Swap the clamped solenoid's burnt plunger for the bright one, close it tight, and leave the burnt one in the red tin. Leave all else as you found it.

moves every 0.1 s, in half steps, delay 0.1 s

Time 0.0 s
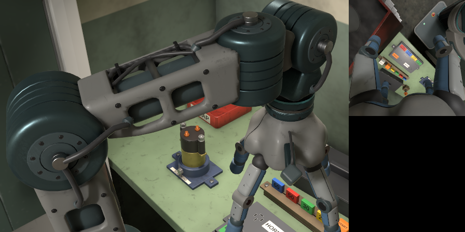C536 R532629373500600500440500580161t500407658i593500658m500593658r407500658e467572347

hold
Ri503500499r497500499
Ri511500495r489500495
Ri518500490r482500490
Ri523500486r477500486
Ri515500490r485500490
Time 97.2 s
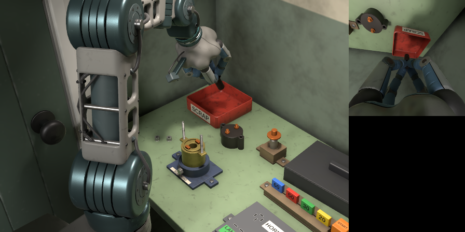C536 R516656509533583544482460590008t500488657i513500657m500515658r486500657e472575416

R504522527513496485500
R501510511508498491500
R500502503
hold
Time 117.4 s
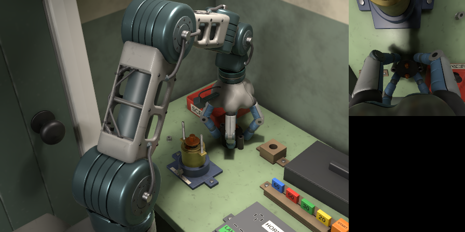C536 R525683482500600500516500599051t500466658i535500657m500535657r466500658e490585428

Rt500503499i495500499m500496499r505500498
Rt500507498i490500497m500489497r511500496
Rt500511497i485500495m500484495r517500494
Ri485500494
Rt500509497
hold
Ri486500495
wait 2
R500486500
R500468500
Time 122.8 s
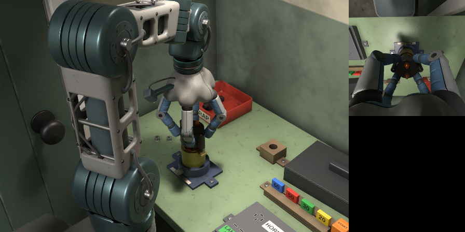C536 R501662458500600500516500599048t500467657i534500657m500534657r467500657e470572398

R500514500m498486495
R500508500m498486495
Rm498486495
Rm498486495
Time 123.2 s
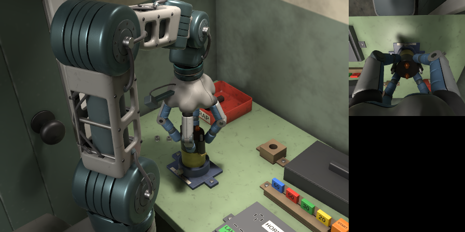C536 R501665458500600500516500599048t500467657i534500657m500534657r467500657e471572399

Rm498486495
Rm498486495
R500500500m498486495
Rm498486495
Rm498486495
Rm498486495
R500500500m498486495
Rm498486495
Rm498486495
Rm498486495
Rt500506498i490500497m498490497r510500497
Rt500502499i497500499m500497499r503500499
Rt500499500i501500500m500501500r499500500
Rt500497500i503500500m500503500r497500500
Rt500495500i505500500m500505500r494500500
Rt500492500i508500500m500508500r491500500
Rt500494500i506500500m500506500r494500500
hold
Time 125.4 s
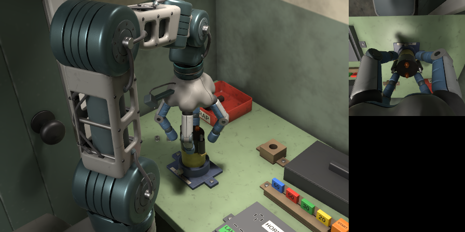C536 R501664458500600500516500599066t500457657i543500657m500543657r458500658e470572398

R501440498
R500448500
R500466500
R500484500
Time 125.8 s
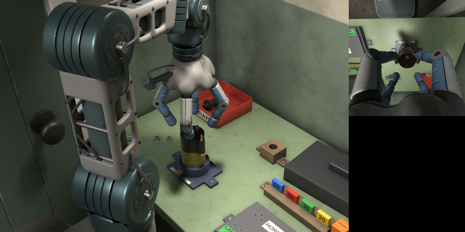C536 R501653458500600500516500599066t500457657i543500657m500543657r458500658e469572395

hold
R500500500
hold
hold
Rt500497501i506500501m500503501r494500501
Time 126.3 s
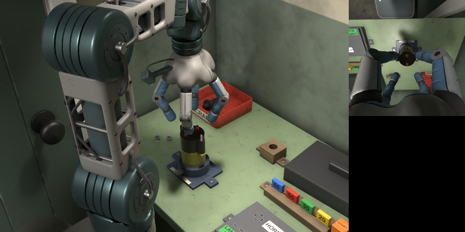C536 R501651458500600500516500599066t500457657i543500657m500543657r458500658e468572395

Rt500484504i525500504m500516504r475500504
Rt500466504i557500496m500535504r446500497
Rt500457500i561500490m500543500r433500485
Rt500469497i555500479m500536496r450500484
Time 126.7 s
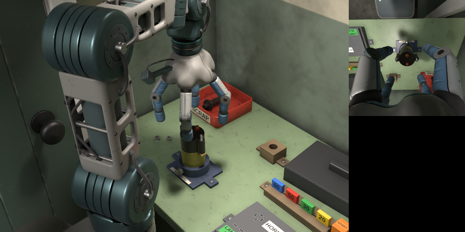C536 R501651458500600500516500599113t500433662i579500660m500565662r423500660e468572395

Rt500482496i526500486r470500484
Ri514500490r483500488
Ri509500492
Rm500500499r494500495
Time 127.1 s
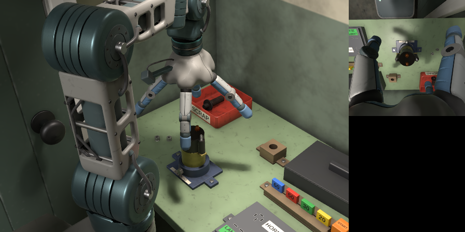C536 R501651458500600500516500599161t500407658i618500643m500592658r380500642e468572395

R496500507t500511500m500488500
R492500519r499500499
R480500539t500510499m500488500
R471500556t500509499m500489500
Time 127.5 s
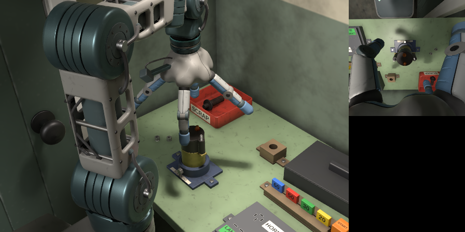C536 R500651461500600500516500599146t500417658i624500638m500582658r376500638e469572397

R462502573501498498500t500511500m500489500
R454502585t500512500m500489500
R453512586500498500500t500512500m500489500
R458526580500498500500t500511500m500489500
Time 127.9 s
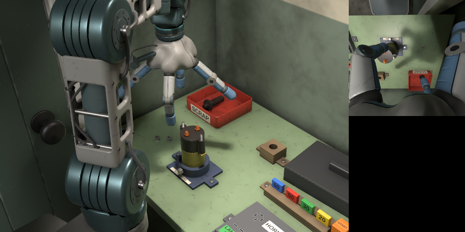C536 R491651477500600500515500599120t500430658i624500638m500570658r376500638e468573408

R471550559t500511500m500489500
R483570533t500512500m500489500
R494582510502498501500t500512500m500489500
R499586502t500512499m500488500
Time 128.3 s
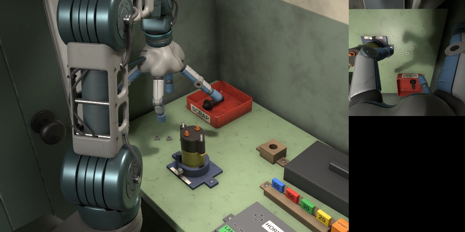C536 R486663487500600499514501599093t500445658i624500638m500557658r376500638e467575421

R501584498t500512488m500488494
R501578498t500512479m500488485
R501562498t500513473m500489479
R500542497t500511481m500488475
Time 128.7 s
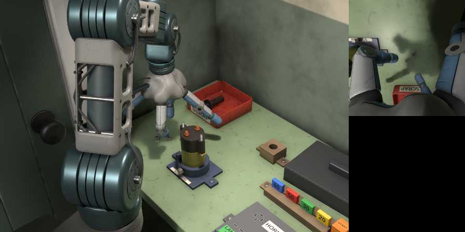C536 R486680487500600499514501599061t500462642i624500638m500542649r376500638e470578427

R500522497t500511490m500489482
Rt500509497m500489490
Rm500491496
Rt500505500
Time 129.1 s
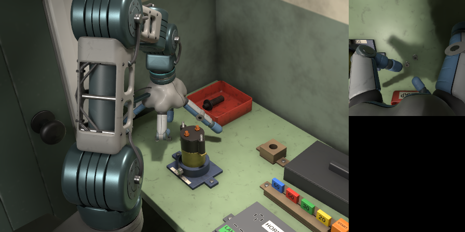C536 R486684487500600500514500599034t500475628i624500638m500528628r376500638e470579429

R500500500m500495499
Rt500502499i499500501m500498499r501500500
Rt500501500i501500500m500499500r500500499
Rm500498500r500500499
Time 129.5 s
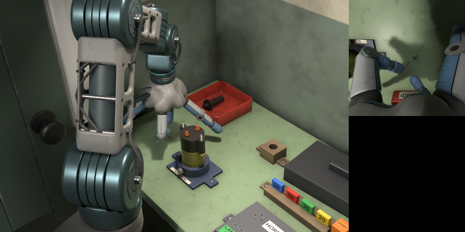C536 R486684487500600500514500599025t500479627i624500638m500523627r377500639e470579429

Rr499500500
Rt500499500r501500501
Rr500500501
R500502500
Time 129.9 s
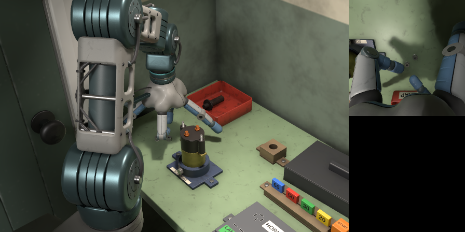C536 R486684487500600500514500599024t500479627i625500638m500521627r377500638e470579429

R502516501
R502528504
R502532501
R500526500501502498500
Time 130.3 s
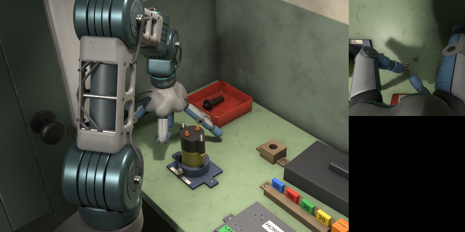C536 R486688488500600500514500599024t500478627i625500638m500521627r376500638e471580431

R500522500
R500518500
R500512500
Ri499500501
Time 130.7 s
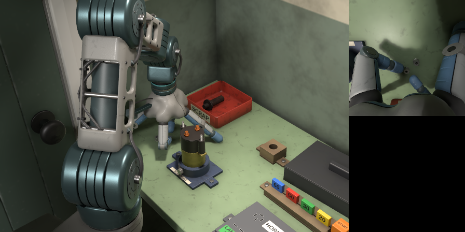C536 R486692488500600500515500599024t500478627i625500637m500521627r376500638e471581434

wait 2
Rt500505500m500495500r501500500
hold
Rt500505500
Rt500505500m500495500
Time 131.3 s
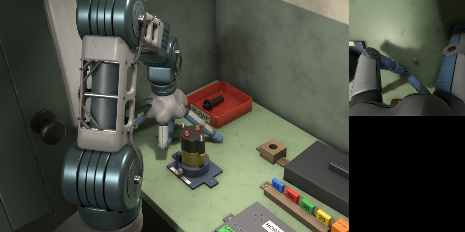C536 R486692488500600501515499599016t500482627i626500637m500517627r375500637e471581434

Rt500505500m500495500
Rt500505500
Rt500505500m500495500
Rt500505500m500495500
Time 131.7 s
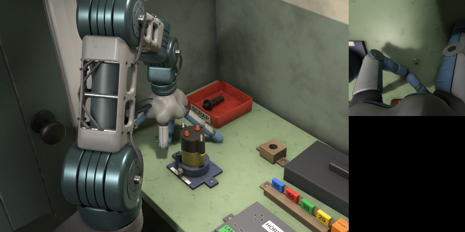C536 R486692488500600501515499599005t500488628i626500637m500512627r375500637e471581434

Rt500501500m500500501
Rt500501498i498500502m500498497r502500502
Rt500502497i494500505m500496496r506500505
Ri493500507r507500507
Ri493500506r507500506
